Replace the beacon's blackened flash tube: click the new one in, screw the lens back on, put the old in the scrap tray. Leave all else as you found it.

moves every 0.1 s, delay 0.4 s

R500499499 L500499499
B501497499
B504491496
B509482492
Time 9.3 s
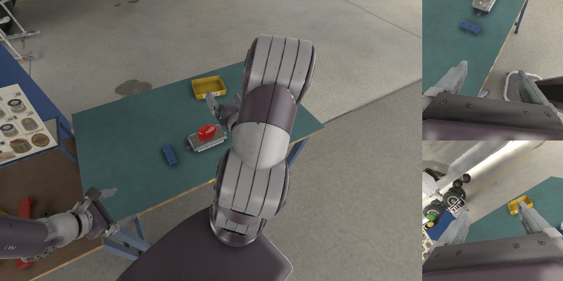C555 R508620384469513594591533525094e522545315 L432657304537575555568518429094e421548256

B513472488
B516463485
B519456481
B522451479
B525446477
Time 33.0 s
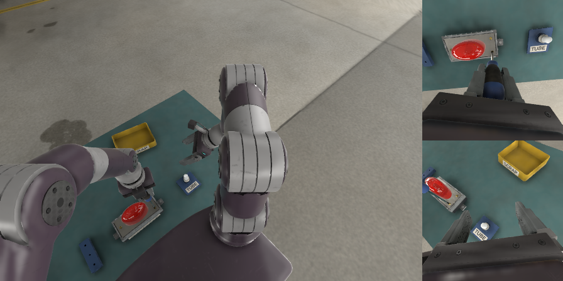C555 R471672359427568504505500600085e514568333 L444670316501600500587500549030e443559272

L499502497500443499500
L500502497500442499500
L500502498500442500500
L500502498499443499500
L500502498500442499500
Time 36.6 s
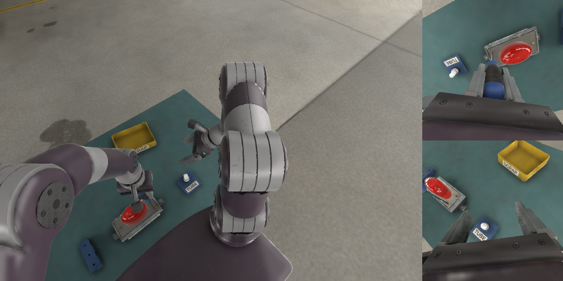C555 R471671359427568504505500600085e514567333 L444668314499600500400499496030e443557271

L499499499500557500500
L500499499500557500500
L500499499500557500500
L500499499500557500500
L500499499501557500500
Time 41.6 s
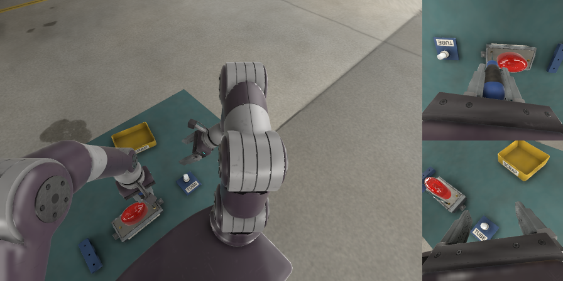C555 R471671359427568504505500600085e514567333 L444668314500600499411499453030e443556272

L499499499500557500500
L499499499500557500500
L500499499500557501500
L500499500500557501500
L500499500500557500500
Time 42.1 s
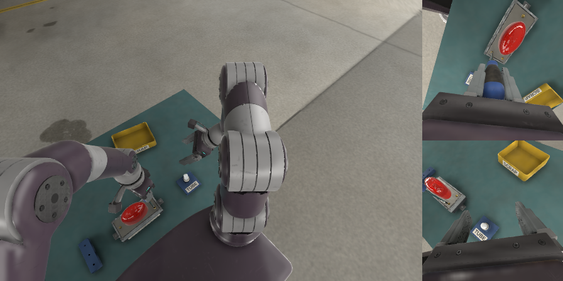C555 R471671359427568504505500600085e514567333 L443668314499600500418499557030e443555272

L500499499500557500500
L500499499501557500500
L500499499500557500500
L501499499500557500500
L501500499500553500500
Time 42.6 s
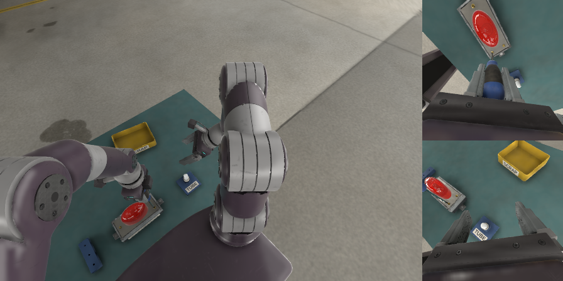C555 R471671359427568504505500600085e514567333 L443668315499600500512500599030e443555273

L501502499500533500500
L500504498500512500500
L500503498
hold
hold
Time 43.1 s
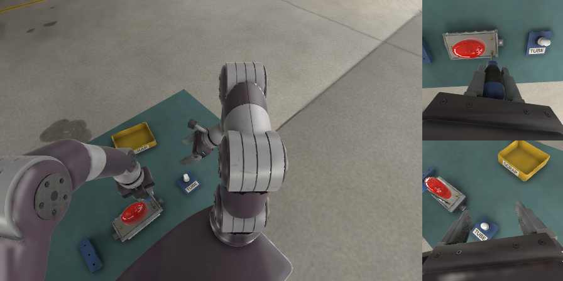C555 R471671359427568504505500600085e514567333 L444668315500600501593499537030e443555273

L499501498500475500500
L498501498501451500500
L498501497500443500500
L498501497500442500500
L499501497500442500500
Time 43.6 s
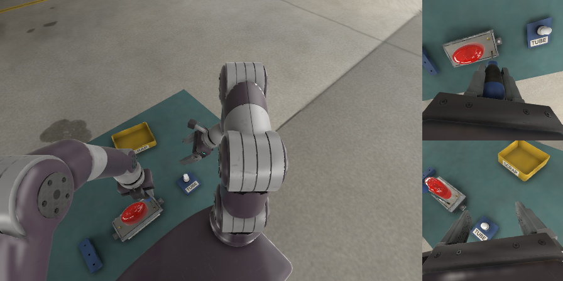C555 R471671359427568504505500600085e514567333 L444669316501600501595499532030e443556274

L499501497500442500500
L499501497500442500500
L499501497499442500500
L499501497499441500500
L499501497499441500500
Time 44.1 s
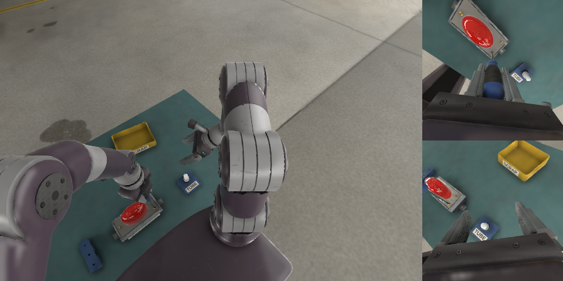C555 R471671359427568504505500600085e514567333 L443669315500600502518498598030e443556273

L500501497500442500500
L500501497500442500500
L500501497500442500500
L500501497499442499500
L500501498499441499500
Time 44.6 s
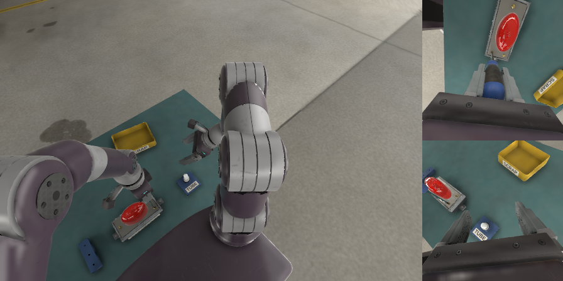C555 R471671359427568504505500600085e514567333 L443669315499600501421499561030e443556273

L501501498499441499500
L501501498500442500500
L501501498500442500500
L500501498500442499500
L500501498500442499500
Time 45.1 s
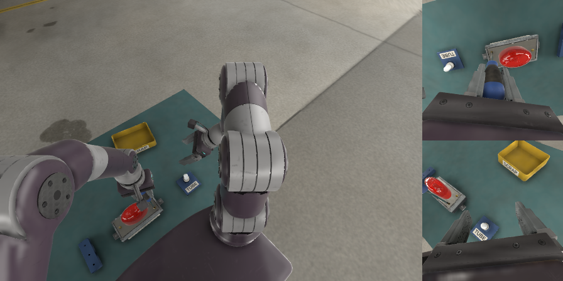C555 R471671359427568504505500600085e514567333 L444669315500600499409499458030e443556273

L500501499500442499500
L500500499500446500500
L500498498500466500500
L500495497500491500500
L499495497500522500500
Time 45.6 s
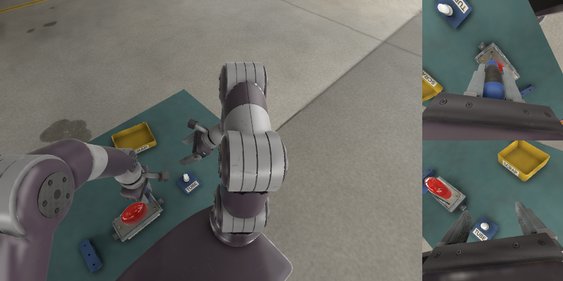C555 R471671359427568504505500600085e514567333 L444669315501600499495499400030e443556274

L499497498500546500500
L500499498499555500500
L500499498499556500500
L499499498500557500500
L499499498501557500500
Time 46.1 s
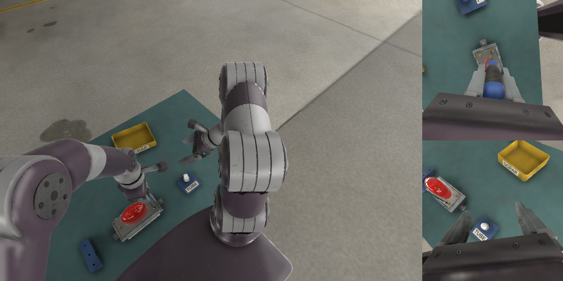C555 R471671359427568504505500600085e514567333 L444668314501600500510499400030e443555273

L499499498500557500500
L499499498500557501500
L499499499500557501500
L499499499500557500500
L499499499500557500500
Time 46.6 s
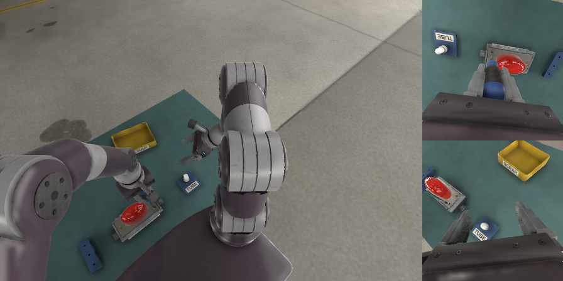C555 R471671359427568504505500600085e514567333 L444668314500600499417499444030e443555273

L498499498500557500500
L499499499500557501500
L499499499500557501500
L500499499500557500500
L500499500500557500500
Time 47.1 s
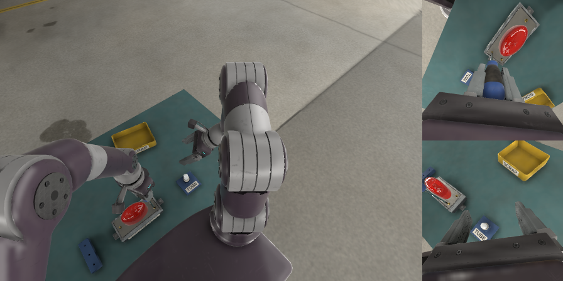C555 R471671359427568504505500600085e514567333 L443668314499600500412499548030e443555273

L500499500500557500500
L500499499500557500500
L500499499500557500500
L500499499500557500500
L501499499501557500500
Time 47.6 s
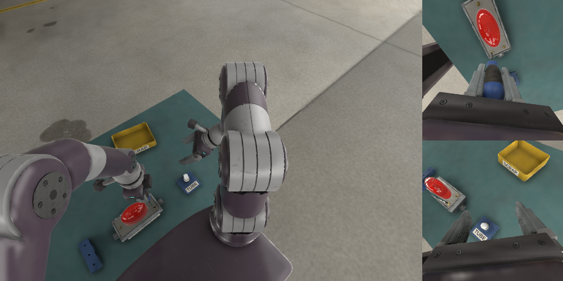C555 R471671359427568504505500600085e514567333 L443668315499600501502499600030e443555273

L501499499501554500500
L501499498500533500500
L500499498500511500500
hold
hold
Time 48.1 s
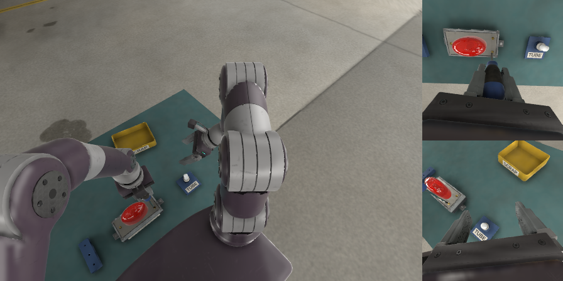C555 R471671359427568504505500600085e514567333 L444668315501600501589499545030e443555273

L500502499
L500505499
L500503499501501500500
hold
hold
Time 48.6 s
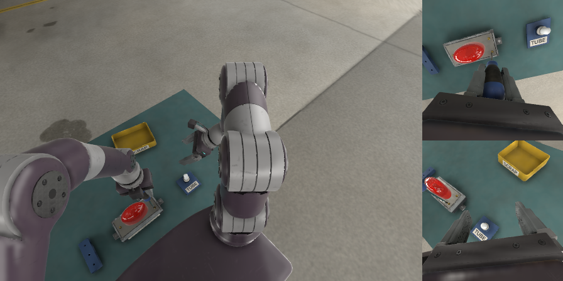C555 R471671359427568504505500600085e514567333 L444668315501600501596499527030e443555273

L499501498500475500500
L499501498500451500500
L499501498500443500500
L499501497500443500500
L498501497500442500500
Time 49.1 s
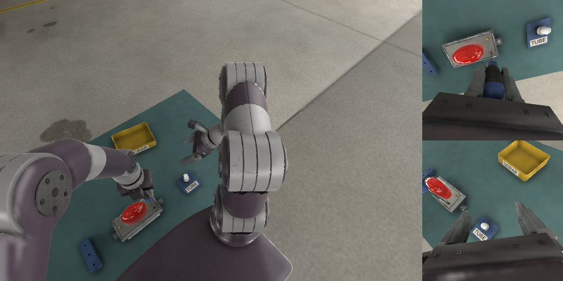C555 R471671359427568504505500600085e514567333 L444669315501600502595498531030e442555274

L499501497500442500500
L499501497500442500500
L499501497500442500500
L499501497499442500500
L500501497499442500500
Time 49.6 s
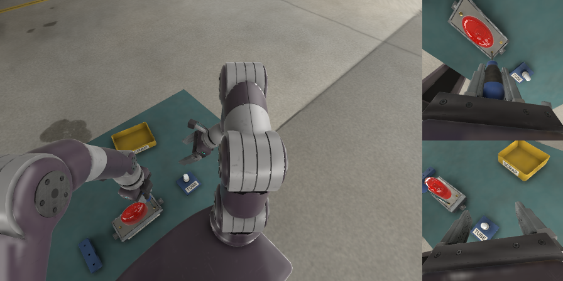C555 R471671359427568504505500600085e514567333 L443669315500600502518498598030e443555274

L500501497500442500500
L500501497500442500500
L500501497500442499500
L500501497500442499500
L500501498499442499500
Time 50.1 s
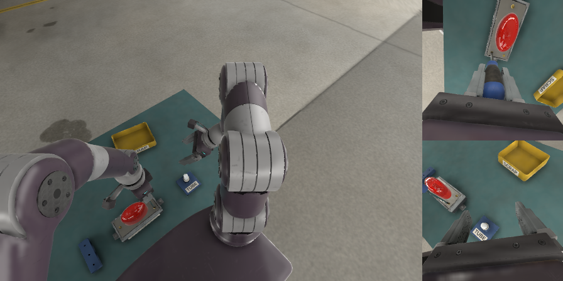C555 R471671359427568504505500600085e514567333 L443669315498600501421498561030e443555274

L501501498499442499500
L501501498500442500500
L501501498500442500500
L500501498500442499500
L500501498500442499500
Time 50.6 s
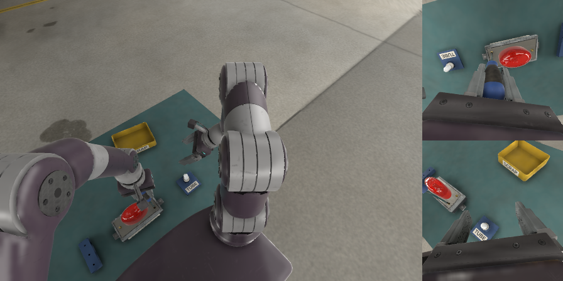C555 R471671359427568504505500600085e514567333 L444669315499600499409499458030e443556274

L500501499500442499500
L500500499500446500500
L500497498500466500500
L500495498500492500500
Re500500501 L499495498499522500500e500501496
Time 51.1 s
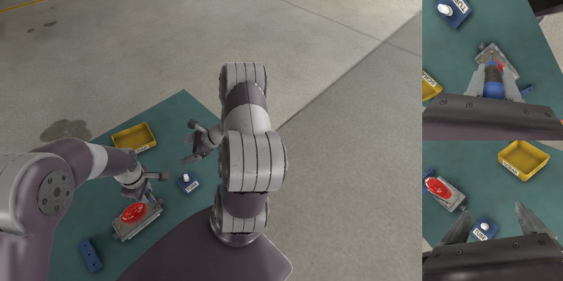C555 R471671359427568504505500600085e514567333 L444669315501600499495499400030e443556274

L500497498500546500500
L500499497500556500500
L500499498500557500500
L499499498500556500500
L499499498500556500500
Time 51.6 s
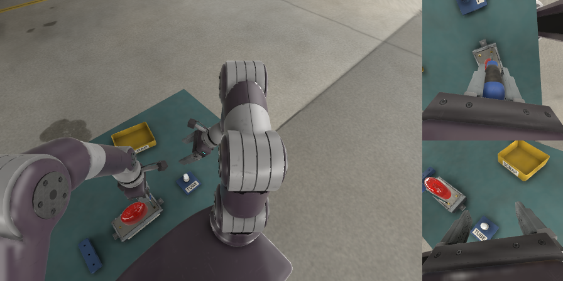C555 R471670359427568504505500600085e514566333 L444667315501600499510499401030e443554273

L499499498500557501500
L499499498500557501500
L499499498500557500500
L498499498500557500500
L498499499500557501500
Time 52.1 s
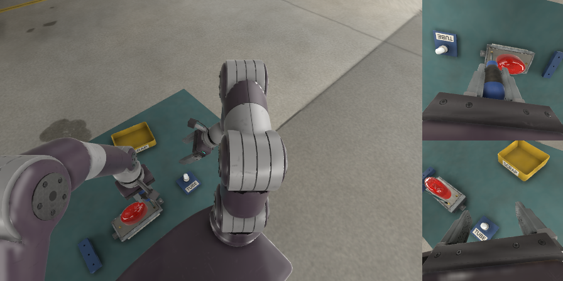C555 R471670359427568504505500600085e514566333 L444667314500600498417499444030e443554273

L499499499500557501500
L500499499500557501500
L499499499500557500500
L499499499500557500500
L499499500500557500500
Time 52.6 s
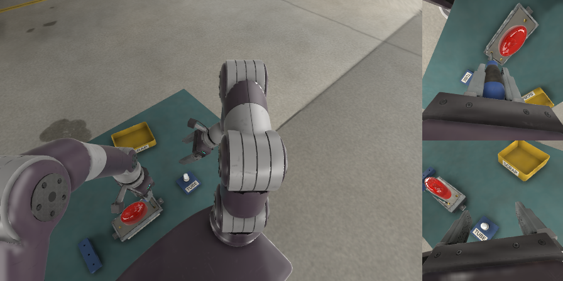C555 R471670359427568504505500600085e514566333 L443667314498600500412498548030e443554272

L500499500500557501500
L500499500500557501500
L501499499500557500500
L501499499500557500500
L500499499500558500500
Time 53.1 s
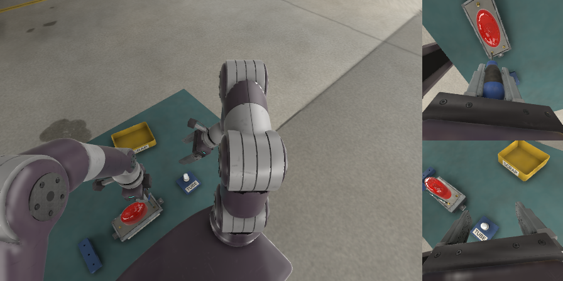C555 R471670359427568504505500600085e514566333 L443667315499600501502499600030e443554272

L500499499500553500500
L501502499500533500500
L501505498
L500503498
L499501498500500500500
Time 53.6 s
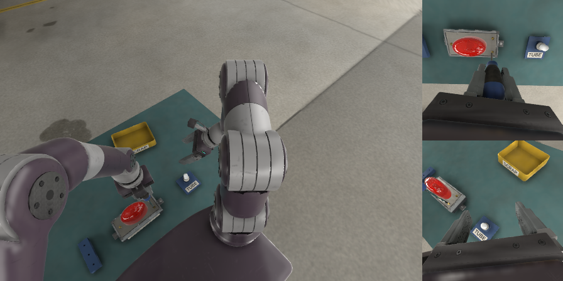C555 R471670359427568504505500600085e514566333 L443667315500600502589499545030e443554273

hold
hold
L499501498500475500500
L499501498500451500500
L499501498500443500500
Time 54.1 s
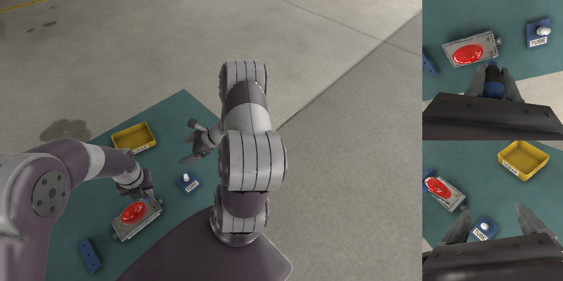C555 R471670359427568504505500600085e514566333 L444668315501600502596498527030e442555273

L499501498500442500500
L499501497500442500500
L499500497500442500500
L499500497500442500500
L499500497500442500500
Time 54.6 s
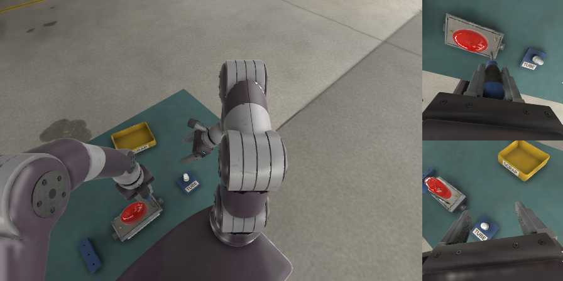C555 R471670359427568504505500600085e514566333 L443668315500600502558498582030e442554273

L499500497499443500500
L500500497499443500500
L500500497500443500500
L500500497500443499500
L500500497499443499500
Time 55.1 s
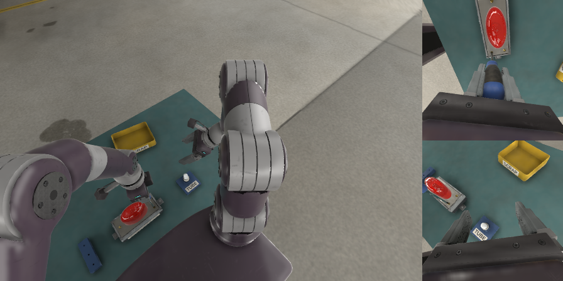C555 R471670359427568504505500600085e514566333 L443668315498600502454498589030e443554273

L501500498499443499500
L501500498499443500500
L501500498500443500500
L501500498500443499500
L500500498500443499500
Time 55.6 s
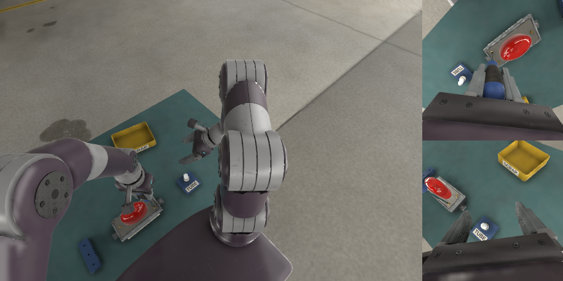C555 R471670359427568504505500600085e514566333 L444668314499600499400499500030e443555273

L500500499500443499500
L501500499500443500500
L501500499500443500500
L500500499500447500500
L500497499500467499500
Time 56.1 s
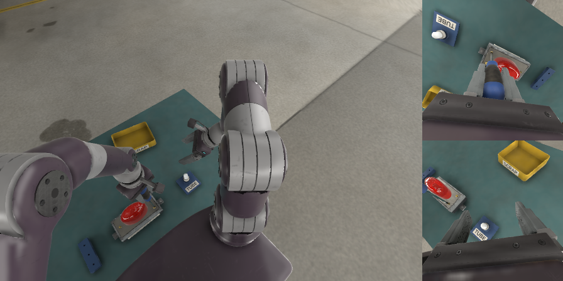C555 R471670359427568504505500600085e514566333 L444668315501600499454499411030e443555274

L500495498500493500500
L500495498500523500500
L500497498500546500500
L500498498500555500500
L500499497500557500500
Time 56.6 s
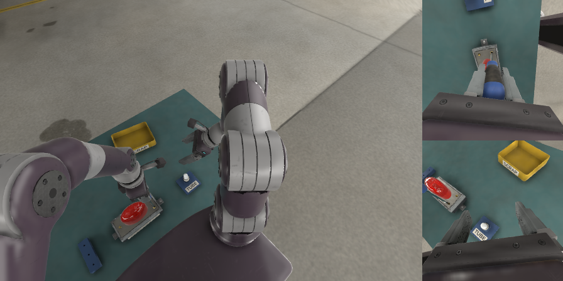C555 R471670359427568504505500600085e514566333 L444667315502600500534499406030e443555273

L499499497500557501500
L498499498500557501500
L499499498499557500500
L499499498499557500500
L499499499500557500500
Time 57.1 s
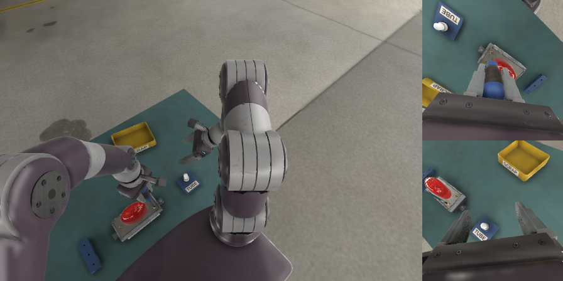C555 R471670359427568504505500600085e514566333 L444667314501600498448499415030e443554273

L498499499500557500500
L498499499500557501500
L499499499501557501500
L500499499500557500500
L499499499500557500500
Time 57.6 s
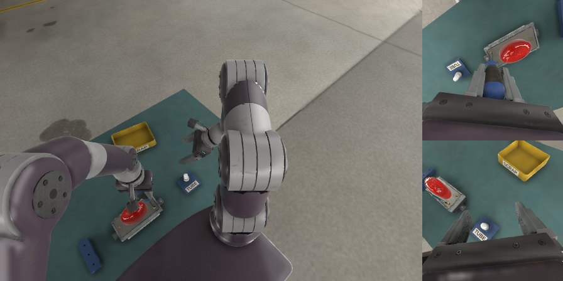C555 R471670359427568504505500600085e514566333 L444667314499600498400499506030e443554273

L499499500500557500500
L500499500500557500500
L500499499500557501500
L500499499500557500500
L500499499500557500500
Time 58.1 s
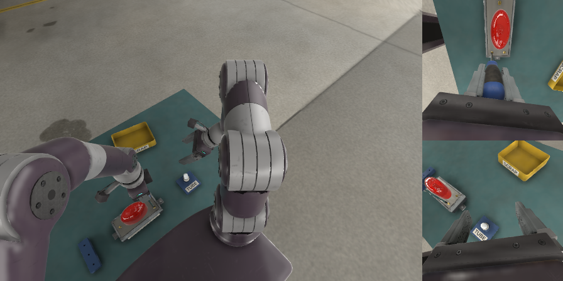C555 R471670359427568504505500600085e514566333 L443667315498600501460499591030e443554273

L500499499501557500500
L501499499501557500500
L501499499500553500500
L501502499500533500500
L500504499500511500500
